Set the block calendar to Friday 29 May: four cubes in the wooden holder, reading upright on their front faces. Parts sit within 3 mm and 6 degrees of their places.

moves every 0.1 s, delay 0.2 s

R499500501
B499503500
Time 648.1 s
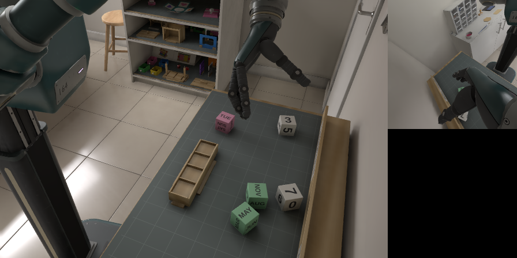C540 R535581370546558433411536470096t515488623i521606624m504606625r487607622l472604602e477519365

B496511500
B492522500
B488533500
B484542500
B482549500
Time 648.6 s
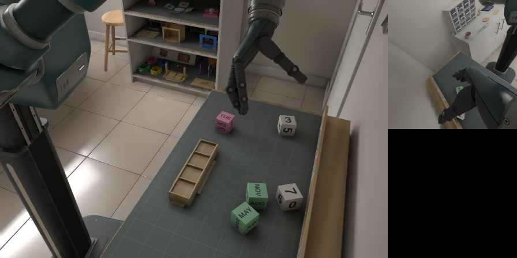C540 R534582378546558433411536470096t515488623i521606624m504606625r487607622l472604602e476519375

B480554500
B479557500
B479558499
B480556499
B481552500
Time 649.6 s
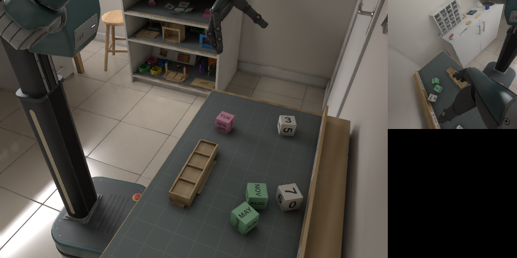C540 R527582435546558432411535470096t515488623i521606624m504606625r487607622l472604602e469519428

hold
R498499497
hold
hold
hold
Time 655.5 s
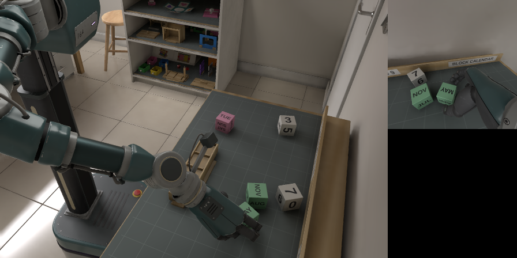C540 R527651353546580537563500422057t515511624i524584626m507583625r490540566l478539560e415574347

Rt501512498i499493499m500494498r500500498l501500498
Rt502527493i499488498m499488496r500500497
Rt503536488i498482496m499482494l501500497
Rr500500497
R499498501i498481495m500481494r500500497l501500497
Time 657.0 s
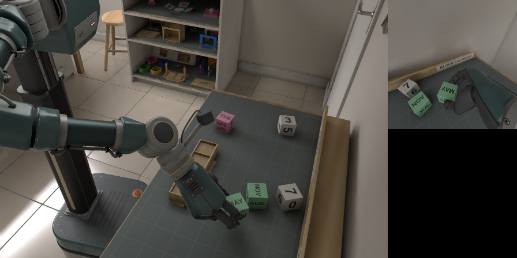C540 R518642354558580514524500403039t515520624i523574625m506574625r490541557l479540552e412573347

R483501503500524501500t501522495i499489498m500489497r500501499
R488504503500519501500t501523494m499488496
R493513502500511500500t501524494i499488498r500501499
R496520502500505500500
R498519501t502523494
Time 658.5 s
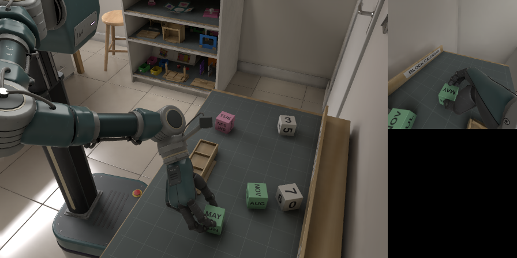C540 R509649354559579485477498403037t516521624i525571625m506574625r490543556l478542551e423578349

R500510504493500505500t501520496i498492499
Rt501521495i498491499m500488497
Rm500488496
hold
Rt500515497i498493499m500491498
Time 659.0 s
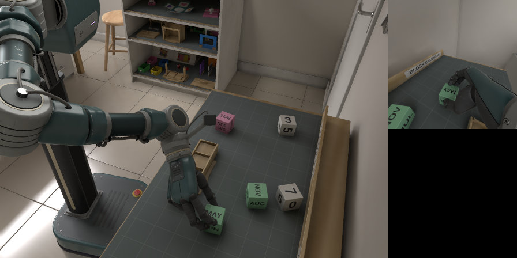C540 R510650355556580476477487404036t517522624i525572625m506574626r490543556l478542551e428579351

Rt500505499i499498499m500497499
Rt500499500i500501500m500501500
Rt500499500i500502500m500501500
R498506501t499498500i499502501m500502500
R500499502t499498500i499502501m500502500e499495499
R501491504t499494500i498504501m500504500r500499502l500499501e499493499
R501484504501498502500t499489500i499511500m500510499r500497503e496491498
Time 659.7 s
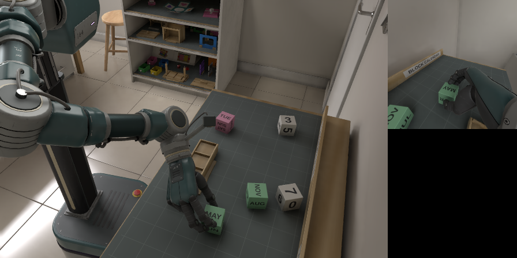C540 R509651354555580476477487404041t517520624i527575624m506577626r490543556l478542551e428579351

R500480502499497503500t499485500i498517500m500514499r500498506l500499504
R500485502496494507500t499482500i499518500m500516499r500499504
R501493503493489511500t499484500i499515500m500514500r500500503l501499506
R503498504489485516500r500501504
R504499505486482520500m500504500l501499504
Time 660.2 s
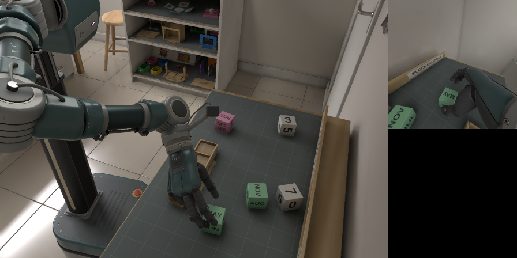C540 R510644355551583478483484403073t516504625i524592625m506592625r490540561l478540554e427575350

R503499506485481520500r500501503
R503499505485482519500r500500502
R502499505487483518500
R503499505489483517500r500499501
R503499505490484517500
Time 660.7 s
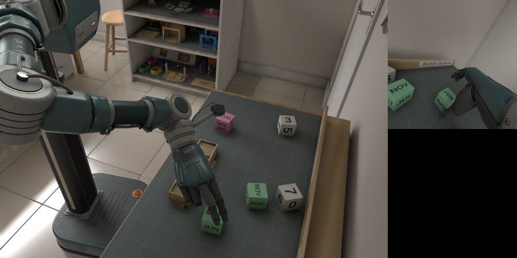C540 R511644357527591468528461412092t515493624i524601625m507601625r490541565l479539559e432571352

R503499505492484519500
R503500505493483521500e504487502
R503500505493482522500e507486504
R503499505493481525500e507488504
R503499506493480526500e504495502
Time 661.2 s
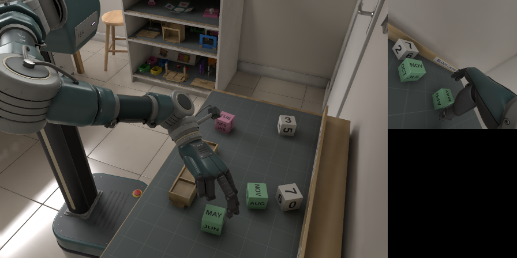C540 R512644359508591459563464431092t515493624i524601625m507601625r490540566l479539559e434567353

R503500506492480526500e506497503
R502501505491481524500
R502500505492485517500e508498504
R501499503495491510500e501504500
R499500502497496505500
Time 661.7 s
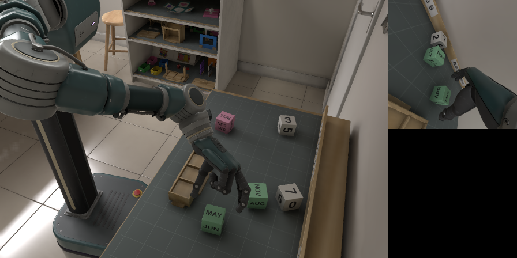C540 R513644360484582445593494464092t515493624i524601625m507601625r490540566l479539559e438563355

hold
hold
R499506497500500499500t500503500i499497500m500497500
R499513493500500498500t500508500i499491500m500491500
R498517491t500512500i500488500m500488500
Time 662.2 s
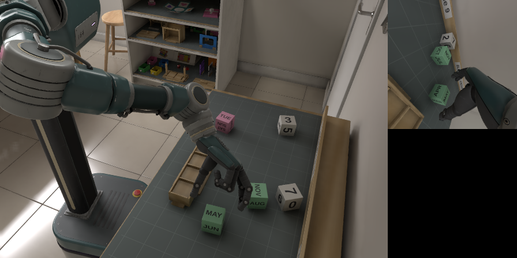C540 R514644361481577439596502472092t515493624i524601625m507601625r490540566l479539559e439564356

R498517492499501499500t500511500i500488500m500488500
R498513496t500511500i500488500m500488500
R499506499t500511500i500488500m500488500
R499502500t500511500i500488500m500488500
Rt500510500i500489500m500489500
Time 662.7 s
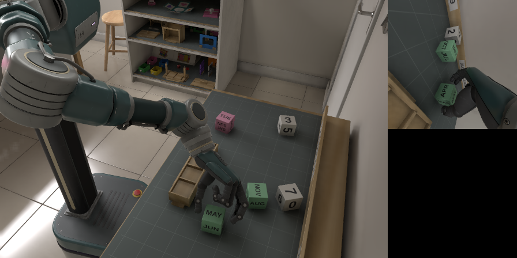C540 R513652357482577439596500471063t515507625i524585625m506586625r490540566l479539559e439568355

Rt500509500i500495500m500495500
Rt500498500i500499500m500499500
Rt501512497i499494498m500495498r500500499l500500499
Rt502526493i499486497m499487496r500500497l500500498
R499498502t503535489i498483495m499484494l501500497
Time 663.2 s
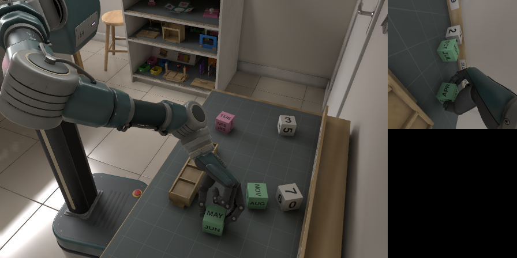C540 R513653356482577439596500471041t515517625i524573625m507573625r490540566l479539559e439568355

R499492502t503532491i498483496m499485495r500500497
R498484501501501498500t503532491i498482496m500483495r500500497l501501497
R496472502503505494500t503530491m500484495r500500497
R494465504505509488500t503528492i499484496m500486495r500500497l500500498
R491470507507514481500t502525494i499487497m499488496r500500497l500500498
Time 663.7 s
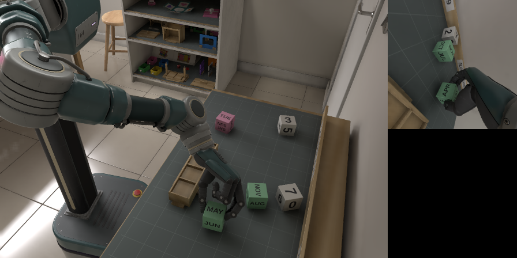C540 R513646357483579441595496468038t515519624i523572625m507572625r490540561l479540555e436566354

R488481508509519475500t502521495i499489497m499490497l500500498
R486491510508520473500t501519496i499490498m499491498r500501498l500501498
R486497511507519473500t501517497i499491498m500492498
R486500511506518475500r499501498l500501499
R486500511506517477500t501516497r499501499l500501499
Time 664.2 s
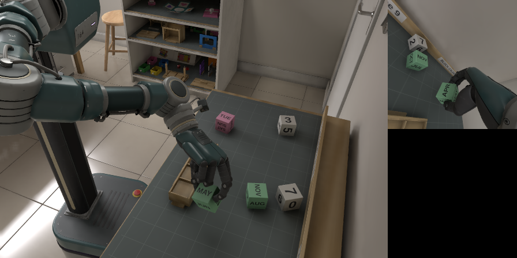C540 R508637361502589454574468441039t515518624i524572625m506572625r491540558l479540552e428567351

R486500511506517479500t502518497
R487499511508516481500t502519496r500502499l500501499
R487500511510516482500t502520496i499490498m499491497
R486500511513516482500
R486500511515517482500t502521496
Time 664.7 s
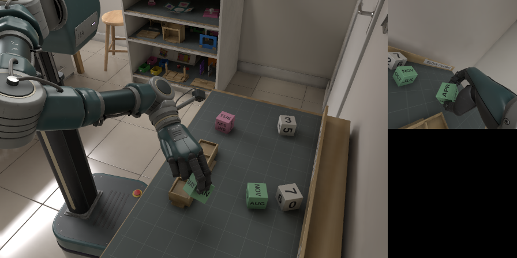C540 R501637367527589463531456416039t515518624i524572625m507572625r490542556l478542551e427575350

R486499510517518481500i499489498m500490497
R486500510519519479500t502522495
R486501510520520477500
R487503510519520476500t502521496e490505498
R488505510517519477500
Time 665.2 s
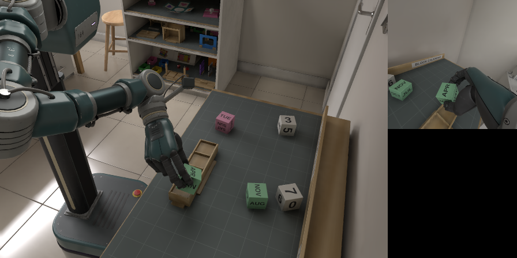C540 R495637372548585477491479403038t515518624i524571626m507572625r490543556l478542551e424578349

R491508508512515483500
R494510506507510489500t502519496i498490498m499491497
R497507503503505495500
hold
hold
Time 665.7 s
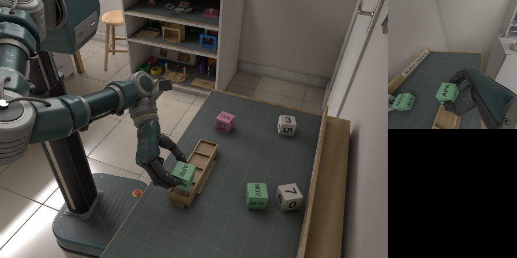C540 R491641376568571479462509408039t515518624i524571626m507572625r490543556l478542551e421582349

hold
R500505502499501499500t502521496
R500510502
R499509501
R499505500
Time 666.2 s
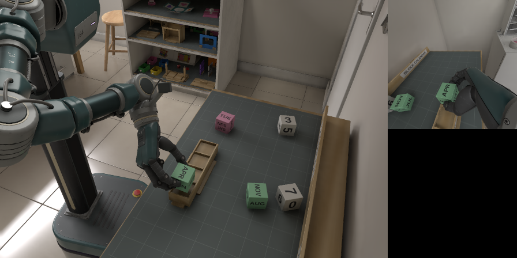C540 R491643376568570478461509408039t515518624i523572626m506572625r490543556l478542551e422583349

R500502498
R501501497499500499500t501520496
R500503499496500498500
R498505503493500497500
R498506505493500497500e517500506
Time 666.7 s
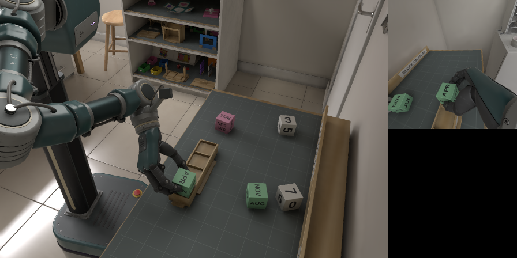C540 R492645375569569477461509408039t515518624i523572626m506572625r490543556l478542551e422585350

R498505505494501497500e523490506
R499502503496501498500
R499500502498500500500
hold
hold
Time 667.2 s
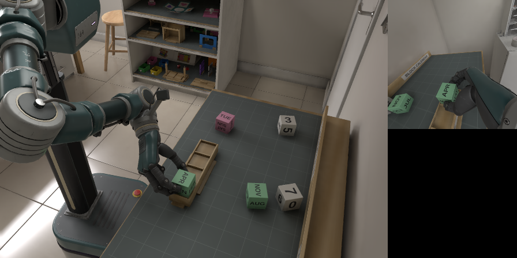C540 R491648376571563470461501408039t515518624i523572626m506572625r490543556l478542551e430584352

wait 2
Rt501510499i500495499m500496499
R499499501t501500500i500499500m500499500
Rt500499500i500501500m500501500
R500498501t500499500i500502500m500502500
R500492501t500499500i500503500m500503500
R499486501t500498500i500503500m500503500
R500483501t500493500i500509500m500509500r500499502l500499503
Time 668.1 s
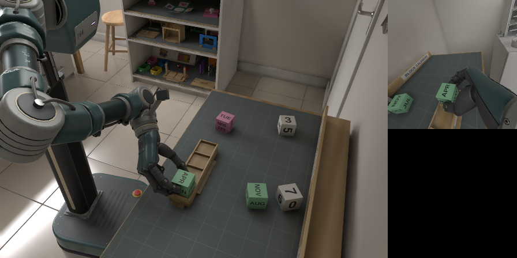C540 R491647376571564470461500408043t515515625i524573626m506574625r490543556l478542551e430583352

R505484501501498501500t500488500i500514500m500513500r500498506
R517490499502495503500t500485500i500517500m500517500r500499505l501498506
R530496496502492506500t500483500i500518500m500518500r500499503l500499504
R544498495502488509500t500489500m500513500r500500502l500500503
R554497494503484511500r500500502l500500502e510486503
